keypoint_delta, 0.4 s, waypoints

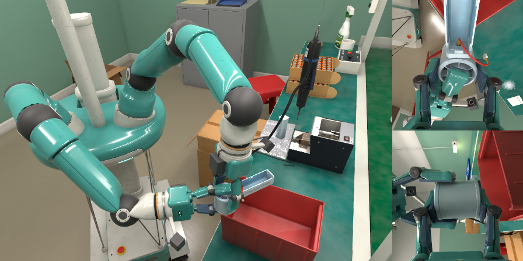R 43 495 378, 99 1 11, -1 100 0, 52. L 42 480 376, -12 99 -6, 44 0 -90, 53. Camera 696, -3 61 79, 100 5 0

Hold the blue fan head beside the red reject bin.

R501498500499511500499492500 L500501500508501481490500517
